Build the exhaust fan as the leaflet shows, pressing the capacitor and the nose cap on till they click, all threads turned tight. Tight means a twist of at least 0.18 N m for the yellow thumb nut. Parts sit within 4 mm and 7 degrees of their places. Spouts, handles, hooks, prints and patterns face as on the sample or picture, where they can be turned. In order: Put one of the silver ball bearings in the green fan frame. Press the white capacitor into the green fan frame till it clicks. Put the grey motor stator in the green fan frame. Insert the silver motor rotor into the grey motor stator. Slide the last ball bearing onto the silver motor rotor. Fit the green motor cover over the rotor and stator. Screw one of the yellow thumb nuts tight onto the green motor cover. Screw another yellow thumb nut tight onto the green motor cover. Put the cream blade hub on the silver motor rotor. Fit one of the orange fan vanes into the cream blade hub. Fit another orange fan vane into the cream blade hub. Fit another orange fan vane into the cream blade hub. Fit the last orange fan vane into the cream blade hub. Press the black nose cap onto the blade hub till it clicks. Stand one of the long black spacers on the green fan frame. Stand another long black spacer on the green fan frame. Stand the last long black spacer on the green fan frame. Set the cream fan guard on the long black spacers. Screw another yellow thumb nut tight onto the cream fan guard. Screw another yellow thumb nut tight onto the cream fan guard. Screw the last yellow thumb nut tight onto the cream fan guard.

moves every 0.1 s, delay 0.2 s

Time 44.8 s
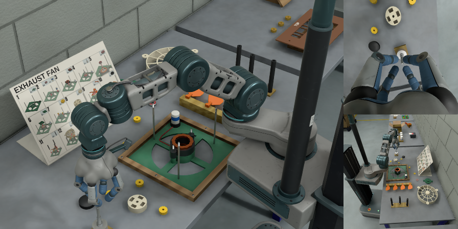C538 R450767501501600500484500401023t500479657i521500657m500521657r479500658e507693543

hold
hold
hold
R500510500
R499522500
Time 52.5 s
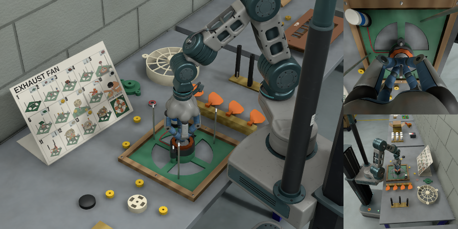C538 R507782583499600500515500401003t500489656i513500657m500512656r490500657e560670596

hold
R501505501
R501501501t500522485i466500475m500468476r534500474
R501500500t500508496i487500493m500488493r513500493
R501500500500499500500t500499500i501500500m500501500r499500500
Rt500497500i503500500m500503500r497500500
Rt500496499i504500499m500504499r496500499
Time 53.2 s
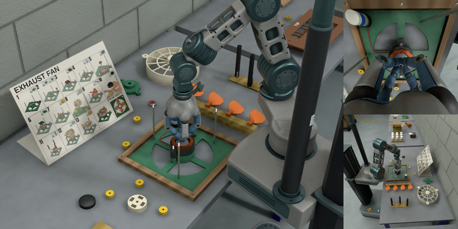C538 R507782583500600500515500401005t500488657i513500657m500513656r489500657e560670596

Rm500503499r497500499
Rt500498500i502500500m500502500
Rr497500500
Rt500498501i501500501m500501501r497500501
Rt500498501m500502501r497500501
R500501501t500498501
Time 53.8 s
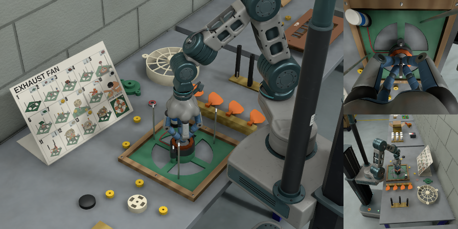C538 R507782583500600500516500401016t500483657i518500657m500517657r483500657e560670596

Ri501500500
hold
hold
R500490500
R500480500
R500474499
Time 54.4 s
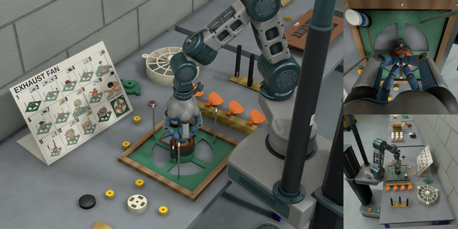C538 R507782583500600500516500401018t500481657i519500657m500519657r482500658e560670596

R500474500
R498476504
R496478510500501499500t500494500i506500500m500506500r493500500
R491480523500502499500t500488500i511500500m500512500r488500500
R485482536500503500500
